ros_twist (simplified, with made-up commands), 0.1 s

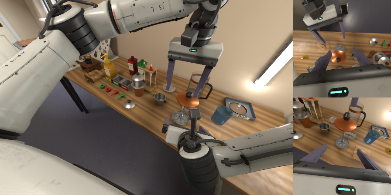R 433 -25 123, 76 6 -65, 7 -100 0, 128. L 475 22 271, 1 0 -100, 6 100 0, 90. Base. Camera 145 30 527, 66 27 -70, 37 -93 0

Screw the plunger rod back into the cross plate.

right_twist: {linear: {x: -0.008, y: -0.001, z: 0.001}, angular: {x: 0.00, y: 0.00, z: 0.00}}
right_gripper: {position: 0.128}
left_twist: {linear: {x: -0.058, y: 0.025, z: 0.024}, angular: {x: 0.00, y: 0.00, z: 0.00}}
left_gripper: {position: 0.090}
cmd_vel: {linear: {x: 0.000, y: 0.000}, angular: {z: 0.00}}
